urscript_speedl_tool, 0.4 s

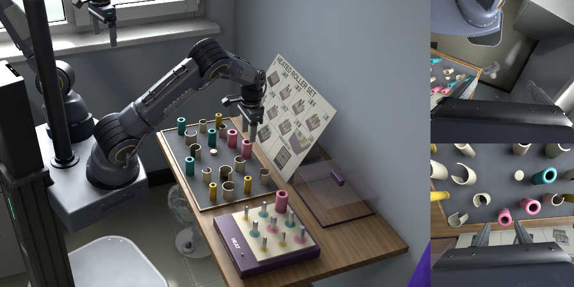R 137 1050 1449, 0 100 0, -35 0 94, 53. L -369 791 1655, 0 100 0, -62 0 78, 110. Base. Camera 1161, 1 60 80, 100 -2 0

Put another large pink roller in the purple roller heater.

speedl(in_tool([-0.001, 0.007, 0.020, 0.00, 0.00, 0.00]), a=5) # right
rq_move(132) # right
speedl(in_tool([0.000, 0.000, 0.000, 0.00, 0.00, 0.00]), a=5) # left
rq_move(0) # left
set_base([0.000, 0.000, 0.000])
